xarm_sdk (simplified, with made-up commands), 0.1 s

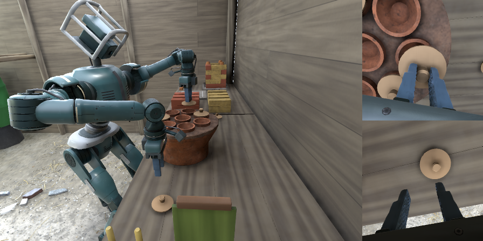R 486 -237 132, 0 0 -100, 33 -94 0, 40. L 414 192 249, 0 1 -100, -1 100 1, 19. Base. Camera 800 -687 527, -41 83 -38, 90 43 -5
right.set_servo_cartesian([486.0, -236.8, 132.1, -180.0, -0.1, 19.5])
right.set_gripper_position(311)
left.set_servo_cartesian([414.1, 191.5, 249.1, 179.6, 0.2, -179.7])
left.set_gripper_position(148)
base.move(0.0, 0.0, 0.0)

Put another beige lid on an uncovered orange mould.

right.set_servo_cartesian([499.2, -262.5, 102.4, -180.1, -0.2, 19.4])
left.set_servo_cartesian([417.0, 179.9, 247.2, 179.8, 0.3, -179.6])
left.set_gripper_position(1)
base.move(0.1, -0.1, 0.0)
